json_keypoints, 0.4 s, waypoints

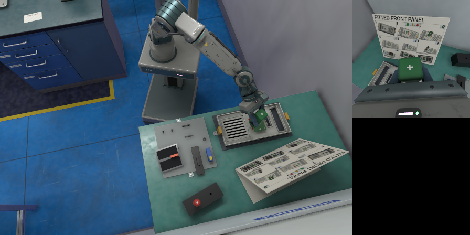R 471 538 274, 46 55 -70, 77 -64 0, 42. Base. Camera 878 271 1176, -36 -10 -93, -19 98 -3
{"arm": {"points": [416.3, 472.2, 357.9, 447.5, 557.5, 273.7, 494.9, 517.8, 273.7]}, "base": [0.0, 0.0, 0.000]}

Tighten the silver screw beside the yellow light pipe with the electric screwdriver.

{"arm": {"points": [321.3, 509.0, 348.9, 352.7, 592.1, 264.5, 392.5, 562.1, 264.5]}}
